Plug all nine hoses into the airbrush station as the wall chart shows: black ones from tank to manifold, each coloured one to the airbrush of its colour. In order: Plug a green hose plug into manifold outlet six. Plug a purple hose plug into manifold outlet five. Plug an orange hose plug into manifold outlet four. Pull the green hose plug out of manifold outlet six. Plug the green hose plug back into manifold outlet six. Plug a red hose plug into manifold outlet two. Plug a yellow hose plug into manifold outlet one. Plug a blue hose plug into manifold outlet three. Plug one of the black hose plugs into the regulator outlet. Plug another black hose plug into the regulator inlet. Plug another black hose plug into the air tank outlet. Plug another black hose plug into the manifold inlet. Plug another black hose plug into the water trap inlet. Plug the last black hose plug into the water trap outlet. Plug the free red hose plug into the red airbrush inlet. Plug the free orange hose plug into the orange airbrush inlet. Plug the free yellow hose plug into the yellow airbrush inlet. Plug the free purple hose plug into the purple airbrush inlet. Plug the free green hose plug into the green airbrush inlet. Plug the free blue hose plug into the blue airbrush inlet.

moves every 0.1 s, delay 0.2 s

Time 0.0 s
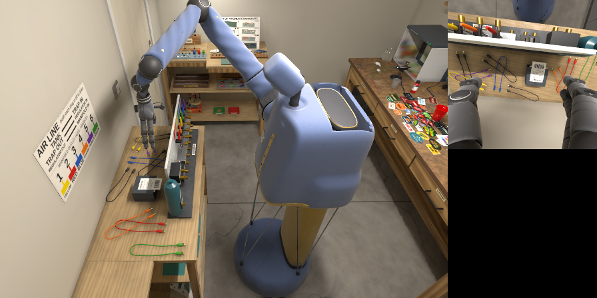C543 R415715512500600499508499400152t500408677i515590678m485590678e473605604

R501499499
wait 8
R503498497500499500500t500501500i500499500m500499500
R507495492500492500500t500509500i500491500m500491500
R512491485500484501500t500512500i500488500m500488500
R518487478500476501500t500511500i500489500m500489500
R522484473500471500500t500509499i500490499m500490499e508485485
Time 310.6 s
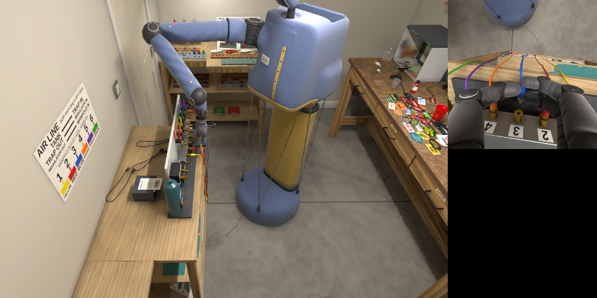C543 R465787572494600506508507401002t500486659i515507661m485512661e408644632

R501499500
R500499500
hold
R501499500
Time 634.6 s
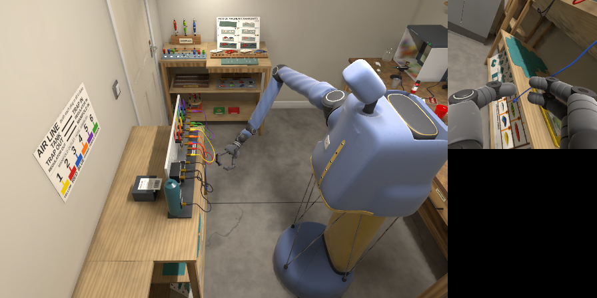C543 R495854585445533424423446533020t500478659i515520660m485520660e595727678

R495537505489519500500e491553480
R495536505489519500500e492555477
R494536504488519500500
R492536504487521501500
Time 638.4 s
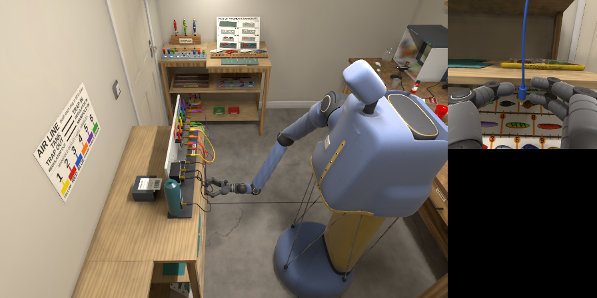C543 R466895574400493497496502600026t500475659i515523660m485523660e607818621

hold
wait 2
R500499501
hold
hold
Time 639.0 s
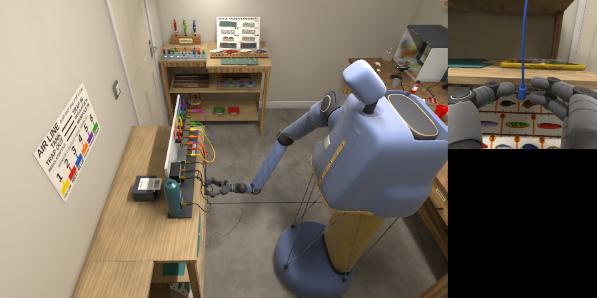C543 R466895574400493496496502600026t500475659i515523660m485523660e607818621

hold
Rt500507500i500495500m500495500
hold
Ri500495500m500495500
Rt500503500i500495500m500495500
Rt500502500i500495500m500495500
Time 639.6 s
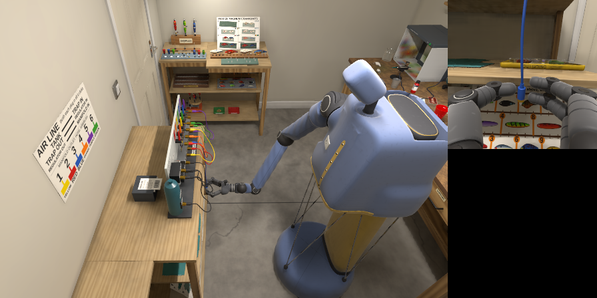C543 R466895574400493496496502600018t500480659i515520660m485520660e607818621

Rt500502500i500495500m500495500
Rt500503500i500495500m500495500
Rt500499500i500495500m500500499
Ri500498500m500501500
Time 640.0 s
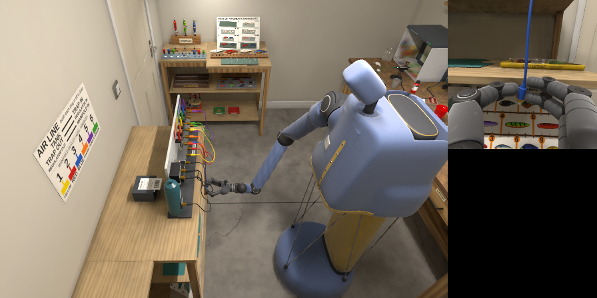C543 R466895574400493496496502600010t500482659i515515660m485515660e607818621

Rt500503498i500498499m500497499
Rt500505498i500498498m500496499
Rt500505498
hold
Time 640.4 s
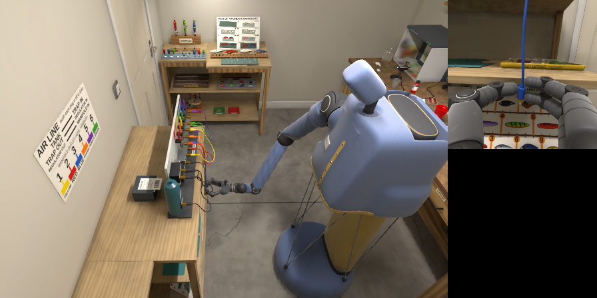C543 R466895574400493496496502600009t500482659i515512661m485515660e607818621

hold
hold
hold
R511493499499501500500t500508496i500494497m500493497
R522486500t500514492i500490494m500488494
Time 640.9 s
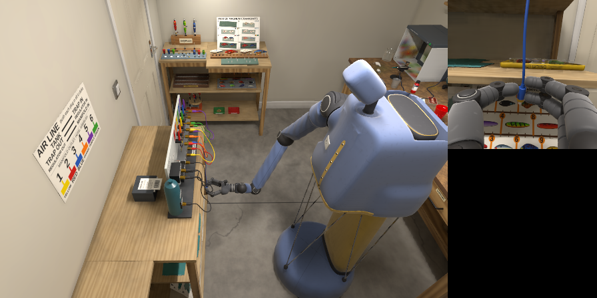C543 R466895574400493496496502600008t500483659i515512660m485514660e607818621

R533477502503496499500t500518488i500486491m500484491e516479536
R537469503508489499500i500486492e515464552
R532465506512484498500t500517489e514453560
R524466506515480498500
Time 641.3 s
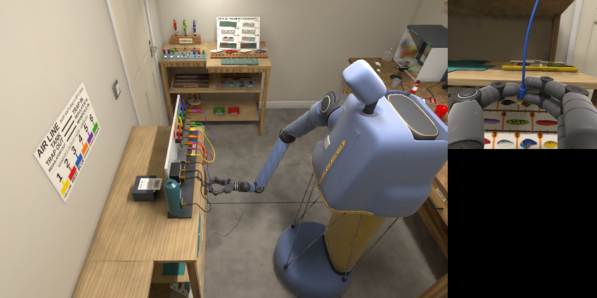C543 R474890574400495495495502600005t500485658i515512659m485513660e611814629

R519466507517477498500
R517464508518476499500
R516461509519476499500
R514458510520476499500
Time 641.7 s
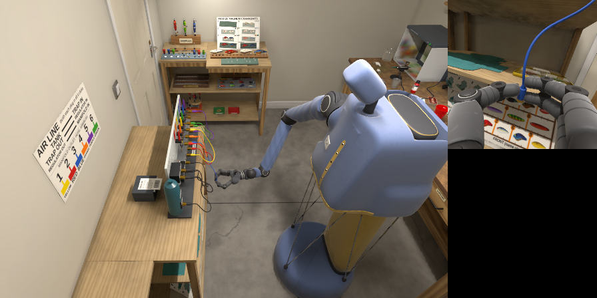C543 R484878576403500474475485596005t500485658i515512659m485513660e614792653

R513454511521475499500
R512451511521474499500e500418537
R511449511522474500500
R510445512522474501500
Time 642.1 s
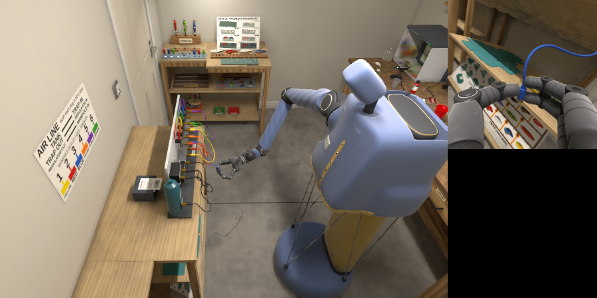C543 R491860580419514444444458571005t500485658i515512659m485513660e613761673

R509442512522474502500
R507440512521475503500
R505439512521476505500
R503438512520476506500
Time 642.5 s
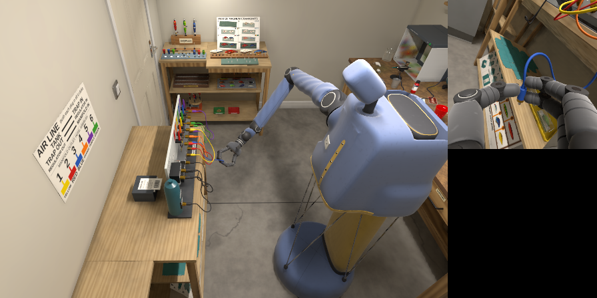C543 R496842584437531428428442538005t500485657i515512659m485513660e617731684

R501438512520477506500
R498437511520477507500
R496438510520477508500
R494438509520477508500
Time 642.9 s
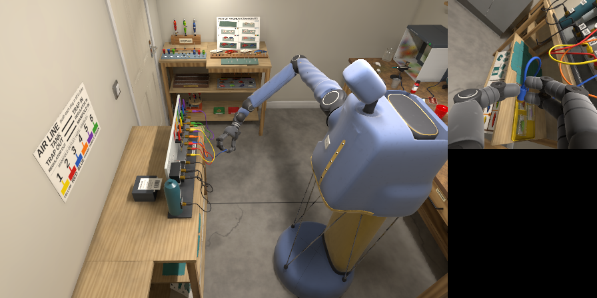C543 R498815589460550423430429490005t500485657i515512659m485513660e624714688

R492438509521477508500
R491440508523477507500
R490441507524476506500e455497493
R491449506522479505500e453496492
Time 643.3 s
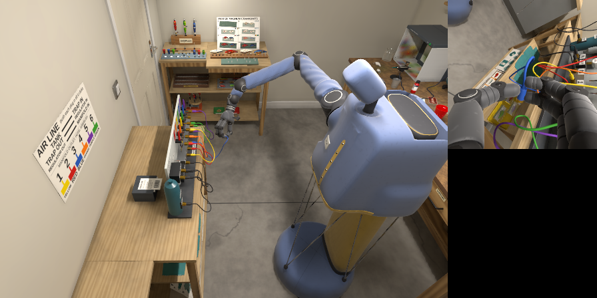C543 R497791594475567430449430450005t500485657i515512659m485513660e622709688

R491457505521482503500
R492465503518486502500
R493475501514489501500
R494477501513490500500e466489490
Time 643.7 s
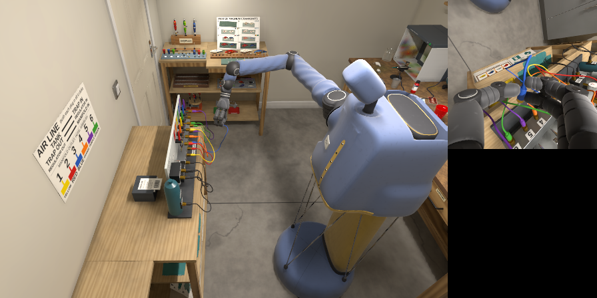C543 R494772598485583447473445421005t500485657i515512659m485513660e607708685

R494482500511492500500e472483492
R494488499508495500500
R495491499507496499500
R496493500506497499500e488474495
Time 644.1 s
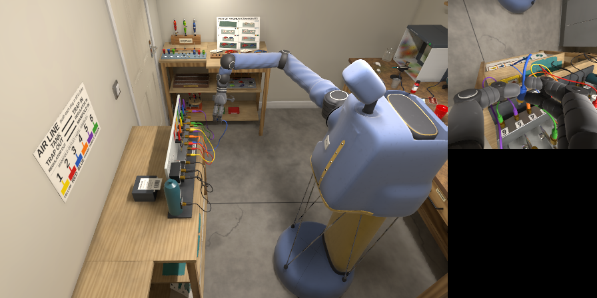C543 R491764599489591461486459410005t500485657i515512659m485513660e595703681

R496492499506497500500e490472495
R497493500506497500500e490475494
R497493500506497500500e489478493
R496493499505497500500e491480494
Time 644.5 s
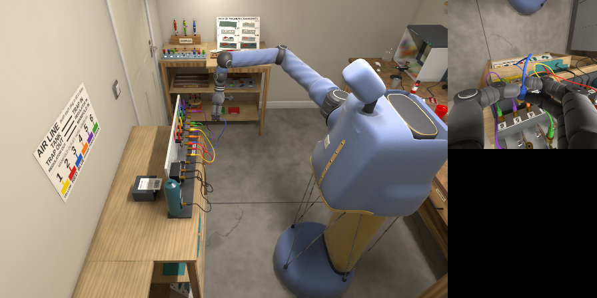C543 R489761599491594468490467406005t500485657i515512659m485513660e589694678

R496493499505497500500e490479493
R497493500506497500500e490481493
R497493499506497500500e490482493
R497493499506497500500e489483492
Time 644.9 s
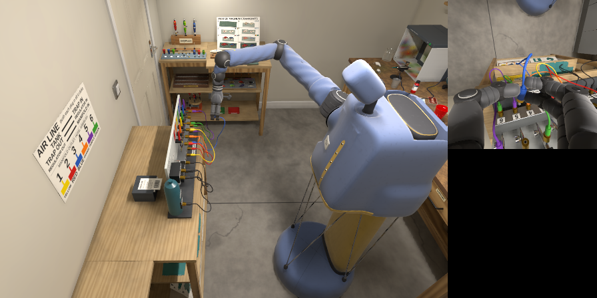C543 R487759599493596475494474404005t500485657i515512659m485513660e585685676

R493494499508496499500e482476487
R486497498513493498500e470461476
R479499497518491497500e456451463
R475499496519491497500e453448455
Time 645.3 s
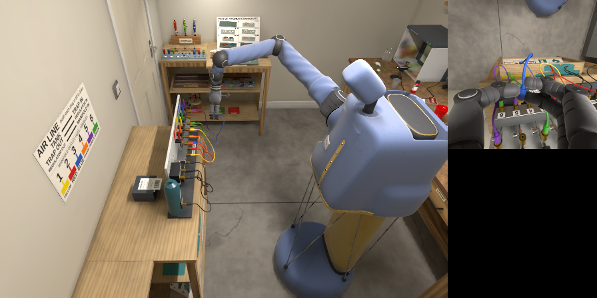C543 R485758600494598483499483401005t500485657i515512659m485513660e580676672

R470500497514494498500e459455456
R467501499508497499500e467467462
R472501501e477482474
R481499500
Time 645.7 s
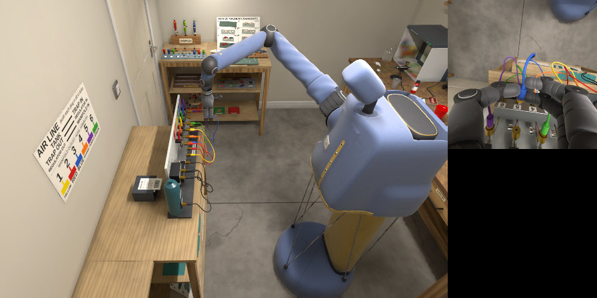C543 R474758599498600506510506401005t500485657i515512659m485513660e564655654

R492499500
hold
R501498498500500501500
hold
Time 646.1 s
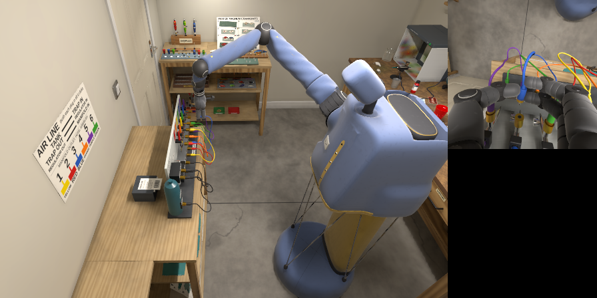C543 R465759599499600508511508401005t500485657i515512659m485513660e557650646

hold
hold
R501498498
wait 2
R500498498
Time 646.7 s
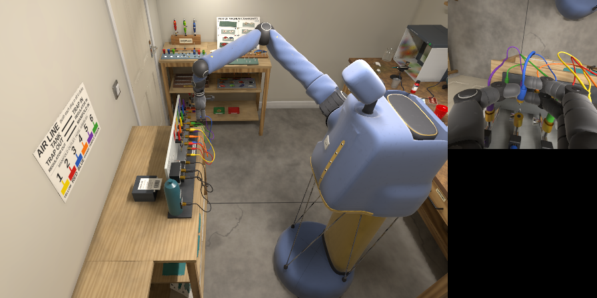C543 R465759599498600508511508401005t500485657i515512659m485513660e557650647

R495499498500497500500
R490499498500494499500
R488498498
R489498499500498500500
R492498499
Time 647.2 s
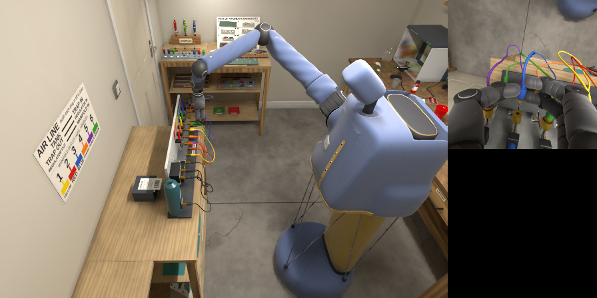C543 R463759598498600508515508402005t500485657i515512659m485513660e555650645

R494498499
R496499499496500501500
R497499499492500500500
R499498500491500500500
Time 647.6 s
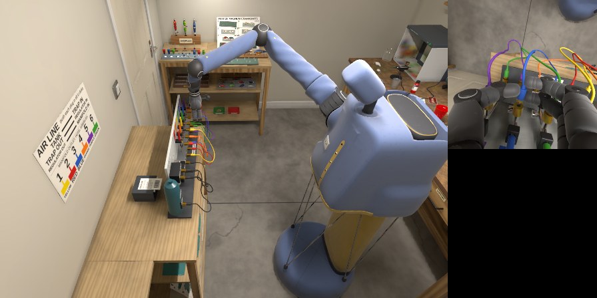C543 R458759598499600508517508402005t500485657i515512659m485513660e553650642

R500498499491500500500
R500499499
hold
hold
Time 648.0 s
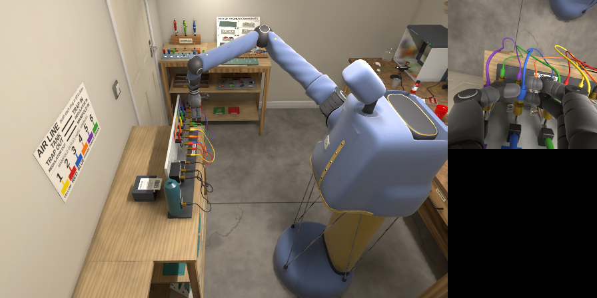C543 R458759598499600498517498401005t500485657i515512659m485513660e556654647

R498498498
R495499499
R494499499
R494499499
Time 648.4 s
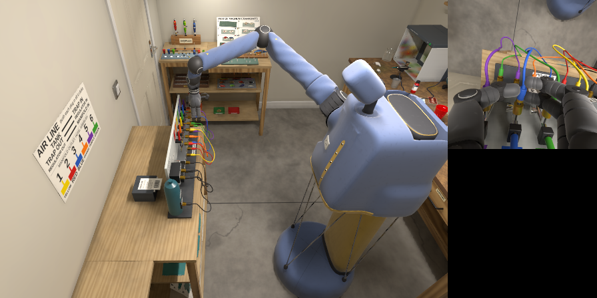C543 R457759598499600494517495402005t500485657i515512660m485513660e556654648

R494498499503498499500e490494488
R495498500507497499500
R497498498510499499500
R498498497509503500500
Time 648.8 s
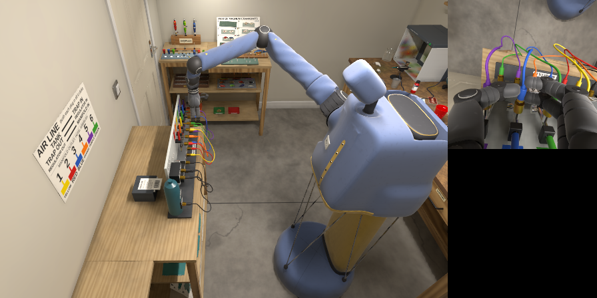C543 R456759598499600496518496402005t500485657i515512660m485513660e554654646

R498498497503505501500
R499498498496504503500
R499498499493501502500
R499498500494498499500
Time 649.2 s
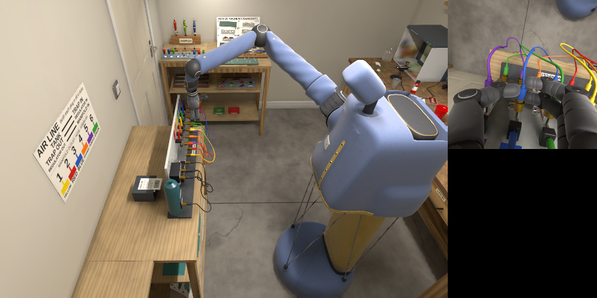C543 R456759598499600505515505401005t500485657i515512660m485513660e552651642

R500498499
R501498498499499499500
hold
hold
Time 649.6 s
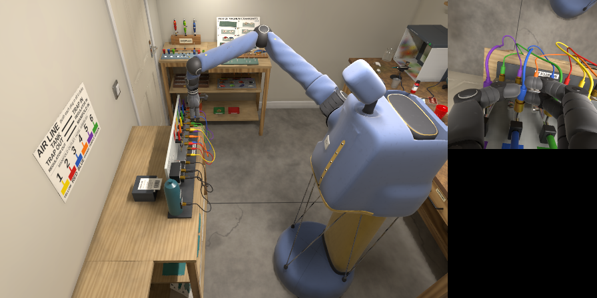C543 R456759598498600498516498401005t500485657i515512660m485513660e554653645

Rt500514492i500487493m500487493
R502499498t500505496i500496496m500495496
Rt500495501i500506499m500505499
Rt500491502i500510500m500509500
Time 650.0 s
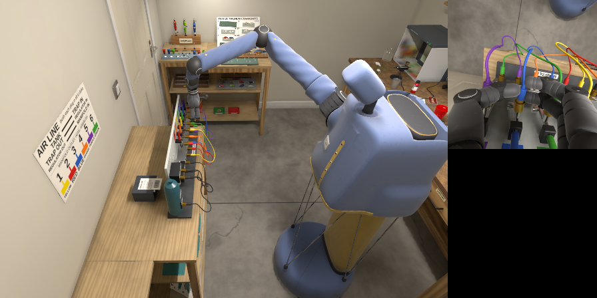C543 R456759598498600497517497401005t500485657i515512660m485513660e554653646

R502498499t500491503i500510501m500510501
Rt500492502m500507501
Rt500493502i500502501m500507502
R502498499
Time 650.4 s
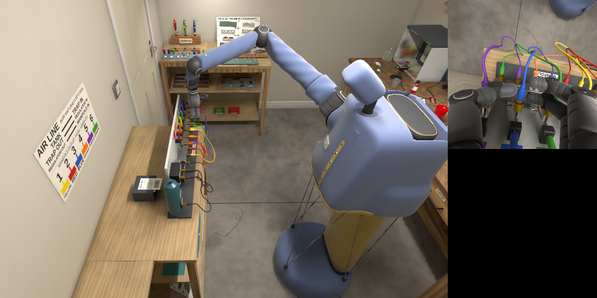C543 R456759598499600497517497401019t500479658i515521660m485518659e554653646

R506491499m500506502
R511482497500500501500m500507502
R518470490500501504500m500503501e518490510
R523461482500502507500t500502500m500499500e525488514
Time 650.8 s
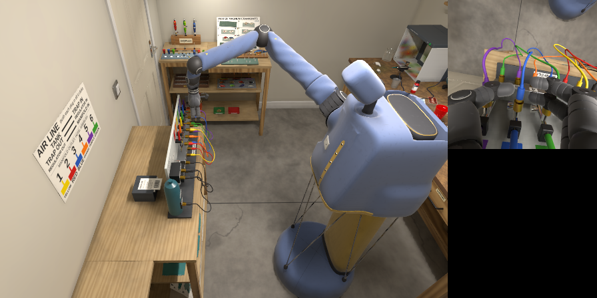C543 R457757598499600497516497401027t500474659i515522660m485523660e555653646

R526456474499503509500t500503499m500497499e529490517
R527455468499504511500t500503499e530493517
R526456465499505513500t500502499e528492514
R526457463500505513500m500499500
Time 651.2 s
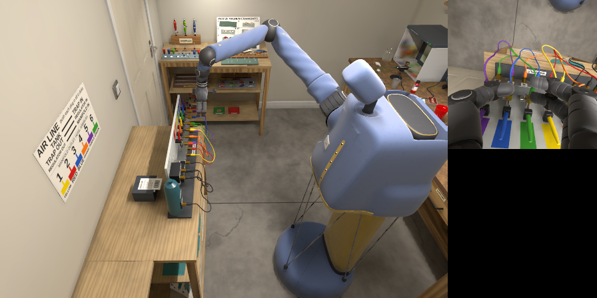C543 R467741590487599496513498401025t500475659i515522660m485524660e566648652

R525458463500504512500
R523461465500503511500e517488503
R519467471499503510500e519479498
R516472476499503508500e517477496
